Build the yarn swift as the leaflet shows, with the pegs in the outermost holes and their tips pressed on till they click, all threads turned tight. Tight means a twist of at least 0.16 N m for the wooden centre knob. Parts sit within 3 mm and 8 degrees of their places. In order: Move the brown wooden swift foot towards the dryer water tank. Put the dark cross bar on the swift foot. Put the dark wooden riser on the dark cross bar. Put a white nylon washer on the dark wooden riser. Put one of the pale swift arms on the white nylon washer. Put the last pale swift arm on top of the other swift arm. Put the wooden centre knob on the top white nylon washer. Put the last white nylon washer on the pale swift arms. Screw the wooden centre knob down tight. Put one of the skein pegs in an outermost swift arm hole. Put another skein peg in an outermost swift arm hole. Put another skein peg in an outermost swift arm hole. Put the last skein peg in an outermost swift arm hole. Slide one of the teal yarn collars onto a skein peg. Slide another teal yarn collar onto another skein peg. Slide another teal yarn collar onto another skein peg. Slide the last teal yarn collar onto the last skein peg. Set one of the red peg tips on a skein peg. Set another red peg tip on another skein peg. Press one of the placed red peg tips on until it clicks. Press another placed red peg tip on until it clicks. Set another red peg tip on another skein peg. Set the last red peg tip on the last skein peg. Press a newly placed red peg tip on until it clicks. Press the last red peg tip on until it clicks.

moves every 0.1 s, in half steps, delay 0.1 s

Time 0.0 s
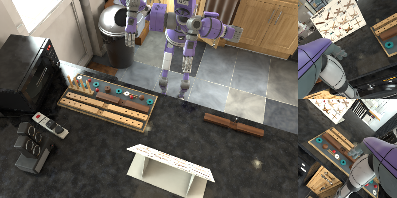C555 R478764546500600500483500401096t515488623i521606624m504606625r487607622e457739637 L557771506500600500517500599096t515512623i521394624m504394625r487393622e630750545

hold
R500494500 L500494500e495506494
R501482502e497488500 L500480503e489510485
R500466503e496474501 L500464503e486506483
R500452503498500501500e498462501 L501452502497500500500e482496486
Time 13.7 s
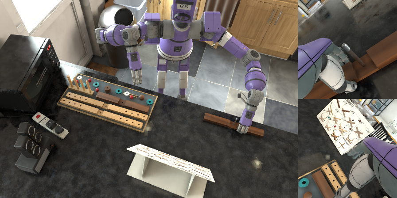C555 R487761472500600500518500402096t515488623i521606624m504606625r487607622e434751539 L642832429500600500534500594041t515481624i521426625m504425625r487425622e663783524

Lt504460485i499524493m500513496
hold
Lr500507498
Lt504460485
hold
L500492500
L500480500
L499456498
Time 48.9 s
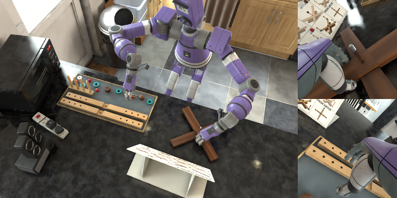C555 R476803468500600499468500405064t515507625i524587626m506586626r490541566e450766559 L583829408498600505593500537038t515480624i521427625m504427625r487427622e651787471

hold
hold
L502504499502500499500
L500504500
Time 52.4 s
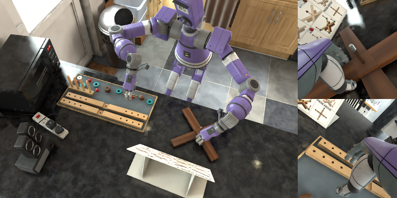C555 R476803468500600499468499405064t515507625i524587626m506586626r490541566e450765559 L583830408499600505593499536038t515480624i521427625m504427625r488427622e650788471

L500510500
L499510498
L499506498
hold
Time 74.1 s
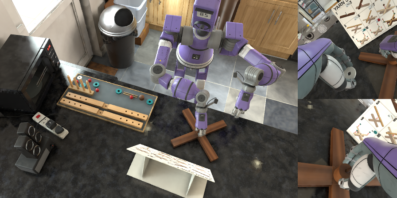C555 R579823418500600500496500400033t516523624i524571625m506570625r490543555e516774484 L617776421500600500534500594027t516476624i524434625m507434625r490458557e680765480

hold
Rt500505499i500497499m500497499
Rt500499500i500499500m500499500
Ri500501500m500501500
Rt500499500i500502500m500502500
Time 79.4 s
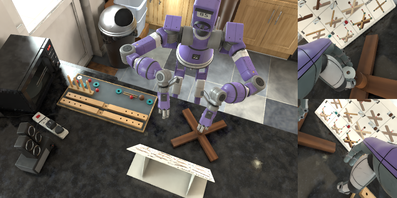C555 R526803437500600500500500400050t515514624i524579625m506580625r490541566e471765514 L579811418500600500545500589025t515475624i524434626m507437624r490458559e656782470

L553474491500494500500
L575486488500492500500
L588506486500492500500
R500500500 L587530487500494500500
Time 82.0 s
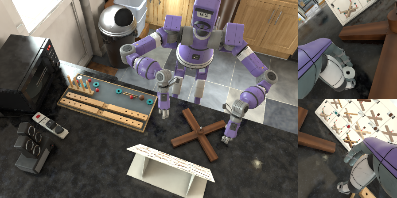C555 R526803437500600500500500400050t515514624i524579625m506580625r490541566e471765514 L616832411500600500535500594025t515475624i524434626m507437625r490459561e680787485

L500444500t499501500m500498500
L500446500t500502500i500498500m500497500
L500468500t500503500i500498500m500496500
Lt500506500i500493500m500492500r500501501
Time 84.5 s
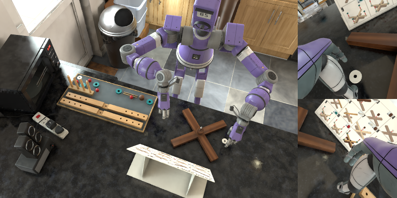C555 R526803437500600500500500400050t515514624i524579625m506580625r490541566e471765514 L618828405484599506533500594041t516489616i515410626m506456575r490460566e680786485

Li501511483
Lt499500500i500506494
Lt500496498i500502499m500500498r500500499
Lt500499499i500501497m500500499r500500501
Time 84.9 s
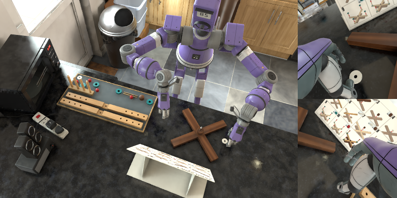C555 R526803437500600500500500400050t515514624i524579625m506580625r490541566e471765514 L618828405484599505533500594029t516483608i516422611m506456575r490460566e679786485

Li500499499r500500501
Lt500497499i500501499m500500498r500500499
Li500502500m500500497r500500497
Lm500500497
Lm500500497r500500497
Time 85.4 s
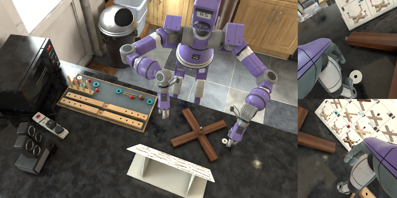C555 R526803437500600500500500400050t515514624i524579625m506580625r490541566e471765514 L618829405484599505533500594024t516479606i516423610m506456572r490460565e679787485

Lm500500497r500500497
Lt500504501i500500499m500500504r500500503
Lt500504501
Li500500499
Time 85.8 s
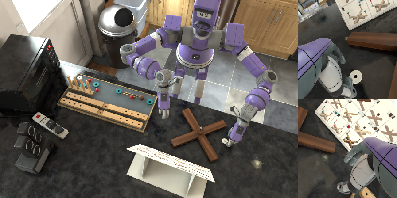C555 R526803437500600500500500400050t515514624i524579625m506580625r490541566e471765514 L618828405484599505533500594024t516480606i516425608m506457571r490460564e679786485

L498500501
hold
hold
L492500506501500502500
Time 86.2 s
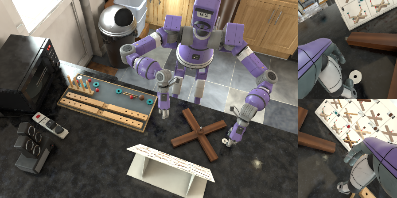C555 R526803437500600500500500400050t515514624i524579625m506580625r490541566e471765514 L618828405484599505533500594026t516482607i516425608m506456574r490460566e679787485

L487500509
L490500507
hold
hold
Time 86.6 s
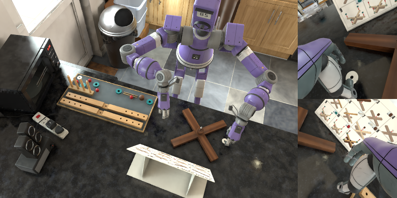C555 R526803437500600500500500400050t515514624i524579625m506580625r490541566e471765514 L616828406483598506533500594026t516482607i516425608m506456574r490460566e679787485

hold
L500516500
L502530499e500504500
L502532499
L502524499
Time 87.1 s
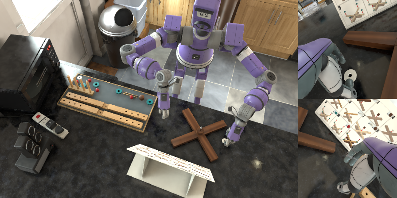C555 R526803437500600500500500400050t515514624i524579625m506580625r490541566e471765514 L616832406483598506533500594026t516482607i516425608m506456574r490460566e679788485

L498522501
L500520500
L500512500
hold
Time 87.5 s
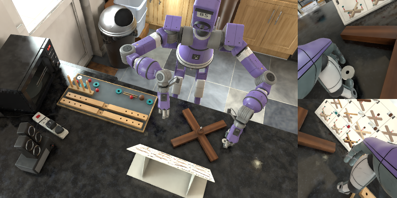C555 R526803437500600500500500400050t515514624i524579625m506580625r490541566e471765514 L616837406483598506533500594026t516482607i516425608m506456574r490460566e679789485

hold
Lt500497500i500503500
Lt501495500i501505500
L500502500i501505500
Li501505500
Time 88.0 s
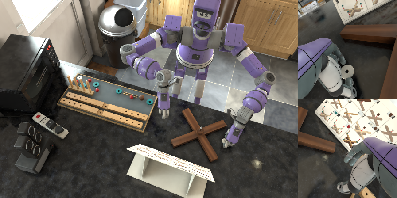C555 R526803437500600500500500400050t515514624i524579625m506580625r490541566e471765514 L616837406483598506533500594021t517478607i517428608m506456574r490460566e679789485

L500500500t500499500i500505500
Lt500499500i500505500
Lt500497500i500505500
Lt500500499i500501499
Lt500497499i501503498m500500498r500500498
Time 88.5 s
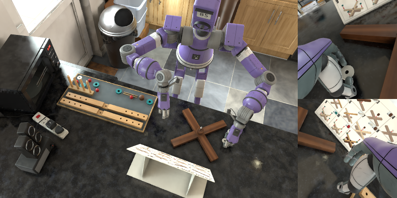C555 R526803437500600500500500400050t515514624i524579625m506580625r490541566e471765514 L616837406483598506533500594017t517477607i517433608m506456574r490460566e679789485

Lt500496498i501504497m500500497r500500497
Lm500500497
Lt500496498i501506498m500500497r500500497
Lm500500497r500500497
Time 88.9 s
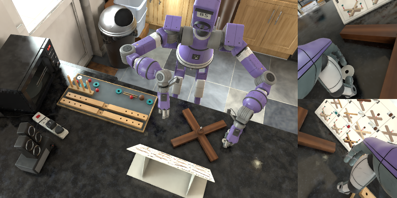C555 R526803437500600500500500400050t515514624i524579625m506580625r490541566e471765514 L616837406483598506533500594017t517476607i517432608m506456571r490460563e679789485

Lm500500497
Lm500500497r500500497
L497498500
L491488501m500500497r500499497
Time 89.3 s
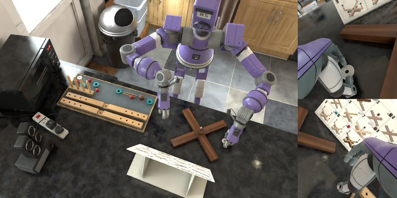C555 R526803437500600500500500400050t515514624i524579625m506580625r490541566e471765514 L616837406483598506533500594017t518476607i517432608m506456568r490460560e679789485

L480474507
L464452511m500500497r500499498
L452434512500498500500
L443424517
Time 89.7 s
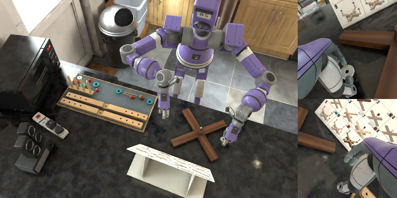C555 R526803437500600500500500400050t515514624i524579625m506580625r490541566e471765514 L612832408483598506533500594017t518476607i517432608m506456565r490459557e678788484

L440422519500498500500m500499499r499499499
L434428521499498498500
L428440523500498500500e459478468
L419458524500498500500e452482468
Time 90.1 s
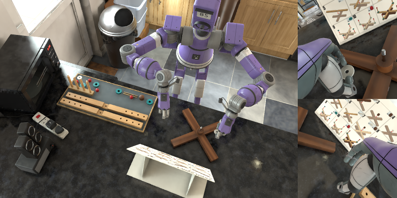C555 R526803437500600500500500400050t515514624i524579625m506580625r490541566e471765514 L598815412484599505531501595017t518476607i517432608m506455563r490458556e672784478

L417474525500496500500
L431494520
L453510514
L476518508
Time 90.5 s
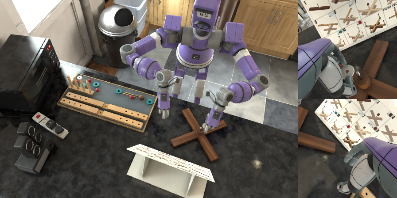C555 R526803437500600500500500400050t515514624i524579625m506580625r490541566e471765514 L583809416483598504529501596017t518476607i517432608m506455563r489457556e662782472

L492520503
hold
L500504500
hold
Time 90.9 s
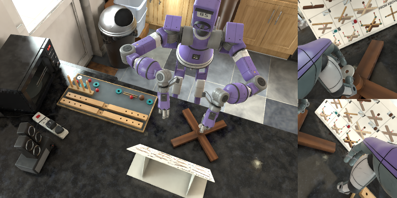C555 R526803437500600500500500400050t515514624i524579625m506580625r490541566e471765514 L578812418483598505529501596017t518476607i517432608m506455563r489457556e660784472

hold
L502502499498500501500
L502506499496500501500
L502508499
L500510500
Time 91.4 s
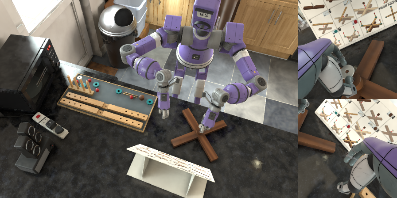C555 R526803437500600500500500400050t515514624i524579625m506580625r490541566e471765514 L578813417483598503529502596017t518476607i517432608m506455563r489457556e660785472

L500510500
L500510500
L500508500
hold
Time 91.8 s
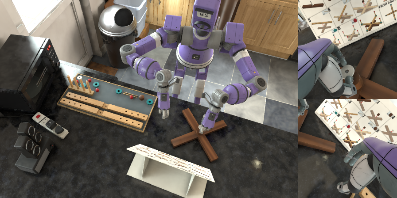C555 R526803437500600500500500400050t515514624i524579625m506580625r490541566e471765514 L579815417483598503529503596017t518476607i517432608m506455563r489457556e660786473

hold
hold
L500522500499500496500
L500542500497500492500
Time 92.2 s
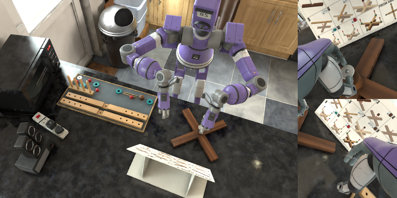C555 R526803437500600500500500400050t515514624i524579625m506580625r490541566e471765514 L579816417483599502529503596017t518476607i517432608m506455563r489457556e660786473

L498540501498500494500
L500526500t498497499i501507497r500499500
L500512500
hold
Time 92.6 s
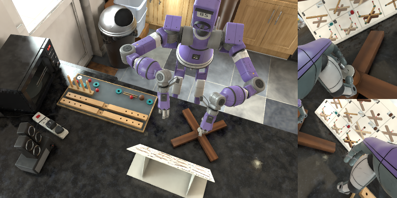C555 R526803437500600500500500400050t515514624i524579625m506580625r490541566e471765514 L579823417487599501529502596017t517476607i517432608m506455563r489457556e659789473

hold
R484504502500502500500t500503500i500498500m500498500 L500502500t500497499i501505498
R465506506500504500500i499499500m500499500 Lt500499500i500502500
R441510511500506500500t500507500i499497500m500497500r500500498 Lt500501500i500499500
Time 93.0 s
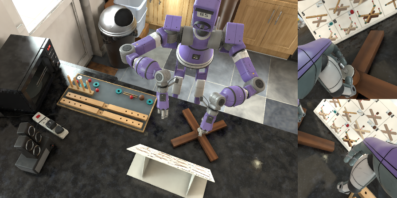C555 R523804438500600500499500400049t515515624i524578625m506579625r490541566e471765515 L579824417487599501529502596017t517476607i517432608m506455563r489457556e659789473

R418514513500508500500t499500500i500500501m500500501r500499500 Lt500502500
R405514515500508500500t500504500i500498500m500498500 Lt500503500i500497500
R398516517500508500500t500499500r500500501e473496562 L500498500t500503500i500497500
R397518518500508500500t500503500m500498499 L500490500t499506501i499493500m500500502r500501501
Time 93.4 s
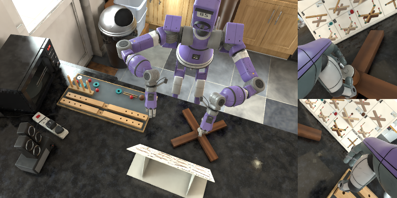C555 R508806440500600500494500400045t515518624i524577626m506578626r490540566e465767526 L579824417487599502529502596019t517477607i517431608m506455563r489457556e659789473

R400516515500510500500t500499500m500499500 L501480502t499506500m500501506r500501505
R397518515500510500500 L504460502499500498500t499503500m500500506e504476492
R397516515500508500500 L512444503499500496500m500500506r501501505
R398516517500510500500 L533440511500502493500i500499499m500500505r501501505
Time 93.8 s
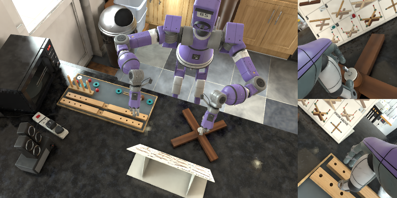C555 R483810444500600500487500401042t515518624i524576625m506576625r490540566e461766538 L579817418488599501529503596028t516483607i516424608m506456569r489458560e660787473

R398516517501510502500 L554442517499504491500m500501505
R401518517501510502500 L570454521499506488500r500501504
R398516517500510500500 L575464525499506486500
R400516515500508500500 L558476519500504490500
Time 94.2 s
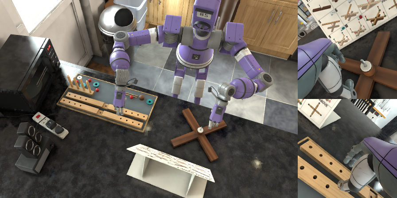C555 R460814448500600500480500402043t515518624i524576625m506576625r490540566e459767545 L592806422495600500532501595028t516483607i516423607m506457574r490459565e667780474

R396518516500510500500e499496508 L541484512500504493500
R398518517500510500500 L519494506
R397516515500510503500
R405518515500508503500
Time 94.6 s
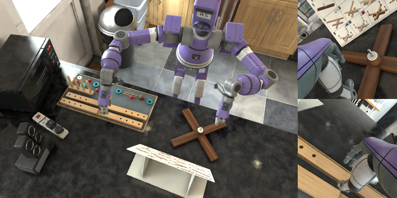C555 R437818451501600500473501404043t515518624i524576625m506576625r490540566e459767547 L600803424500600500534501594028t516483607i516423607m506457574r490459566e674777478

R411514513498508501500
R435510510500506500500
R456508507501504502500
R478504504
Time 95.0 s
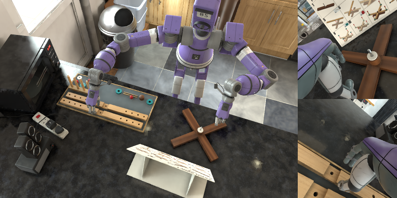C555 R420821454501600500468501405043t515518624i524576625m506576625r490540566e460768543 L600803424500600500534500594028t516483607i516423607m506457574r490459566e674777478

hold
hold
hold
R500520500
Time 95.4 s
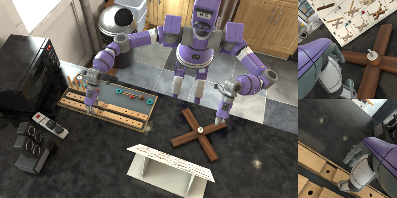C555 R419821454500600501468500405043t515518624i524576625m506576625r490540566e460769542 L600803424500600500534500594028t516483607i516423607m506457574r490459566e674777478

R498538501500502500500
R498542501
R500532500
R502516499
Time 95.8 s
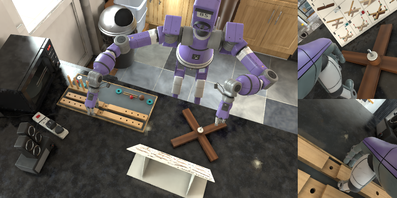C555 R418828454500600501467501406043t515518624i524576625m506576625r490540566e460771542 L600803424500600500534500594028t516483607i516423607m506457574r490459566e674777478

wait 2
R500502500t500502500i500498500m500497500
Rt500504500i500496500m500495500
Rt500504500
R500500500t500504500i500496500m500495500
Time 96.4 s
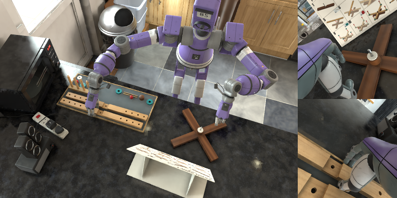C555 R418830454500600500467500406039t515519624i523574625m506574625r490540566e460772541 L600803424500600500534500594028t516483607i516423607m506457574r490459566e674777478

Rt500499500i500496500m500495500
Rm500495500
Ri500497500m500501500
Ri500496500
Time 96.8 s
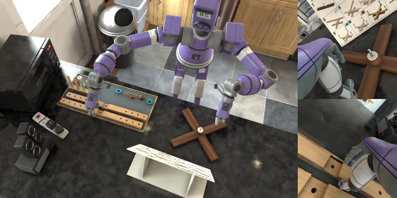C555 R418830454500600500467500406035t515519624i524570625m506568626r490540566e460772541 L600803424500600500534500594028t516483607i516423607m506457574r490459566e674777478

hold
Rt500508499i500498500m500495499
Rt502523495i499491498m500487496r500500498
Rt503537488i498484495m499481493r500500497
Rt504539485i498481493m499481492
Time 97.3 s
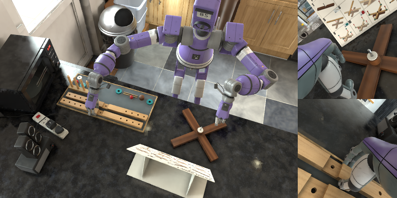C555 R418830454500600501467500406032t515521624i524568625m506568625r490540566e460772541 L600803424500600500534500594028t516483607i516423607m506457574r490459566e674777478

Rt504540485i497480493m499480492r500500497
Rt504540484r500500497
hold
Ri498480493m499480491r500500497
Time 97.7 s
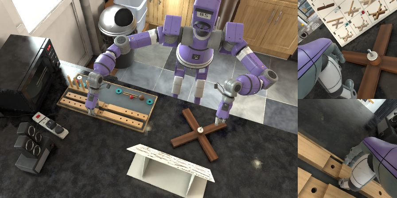C555 R419830454500600501467500406030t515522624i523567625m506567625r490540562e460772541 L600803424500600500534500594028t516483607i516423607m506457574r490459566e674777478

R500498500
R500486500
R500468500499500498500r500501498
R500448500496500495500
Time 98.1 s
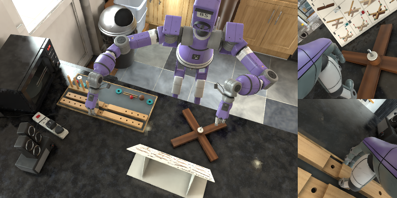C555 R419829454500600501467501406030t515522624i523567625m507567625r490540559e460771542 L600803424500600500534500594028t516483607i516423607m506457574r490459566e674777478

R498434501497500492500
R498430501497500492500r500501498e499476498
R500436500497500492500e498476494
R498460501
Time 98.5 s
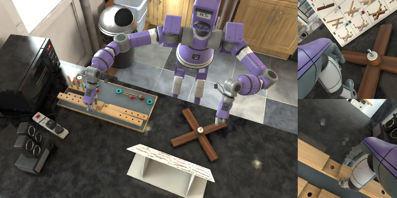C555 R419816454504600498467500406030t515522624i523567625m507567625r490542557e460767542 L600803424500600500534500594028t516483607i516423607m506457574r490459566e674777478

R500488500
hold
hold
R516498495499498498500 L501470502
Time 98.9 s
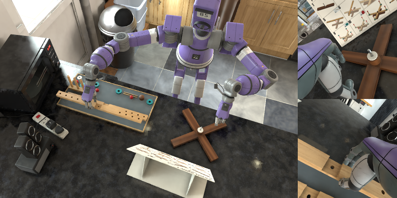C555 R418811454506600498467500406030t515522624i523567625m507567625r490542556e460766542 L600803424500600500534500594028t516483607i516423607m506457574r490459566e674777478

R536496491499494498500 L501442502
R558494485500492500500 L500432500e492462489
R581494479502490499500 L500436500
R596492475502486499500 L500460500
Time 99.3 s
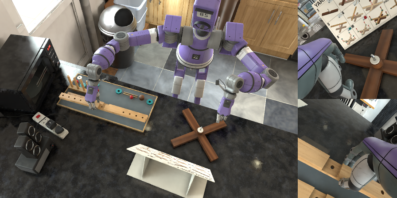C555 R423810453506600497469500405030t515522624i523567625m507567625r490542556e459766544 L600795424500600500534500594028t516483607i516423607m506457574r490459566e673772476

R599492473500486500500
R602492473500486500500
R602490473499486498500
R602490473499486498500e503496480
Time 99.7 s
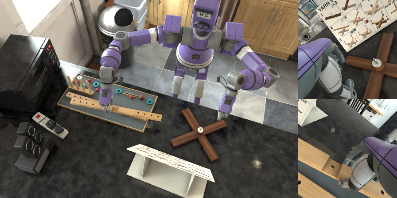C555 R447809446506600499480500402029t515522624i523567625m507567625r490542556e459766544 L600788424500600500534500594028t516483607i516423607m506457574r490459566e672770475

R599492473502486499500e505494476
R603492472502486499500
R599492473499486498500
R601490472499486498500
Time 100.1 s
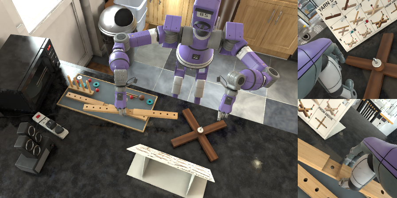C555 R470808441506600500490501400029t515522624i523567625m507567625r490542556e460765539 L600788424500600500534500594028t516483607i516423607m506457574r490459566e672770475

R603492472500486500500
R602490473500486500500
R602490473499484498500e519494452
R601490472500486497500
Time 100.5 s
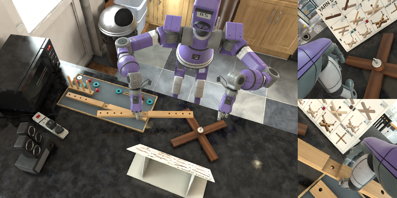C555 R492806435506600500501500400029t515522624i523567625m507567625r490542556e464766529 L600788424500600500534500594028t516483607i516423607m506457574r490459566e672770475

R599492473502486499500
R602492473500486500500
R602492473500486500500
R600492475500486500500e541492441
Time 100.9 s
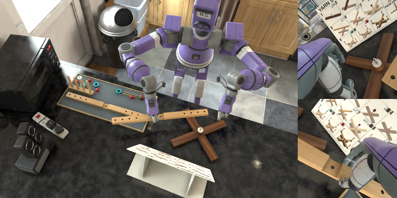C555 R514804429506600501512500401029t515522624i523567625m507567625r490542556e470766516 L600788424500600500534500594028t516483607i516423607m506457574r490459566e672770475

R599490473499486498500e545490443
R602490473499486498500e553494440
R600492475499486498500e557496442
R597494474500486500500e560496447
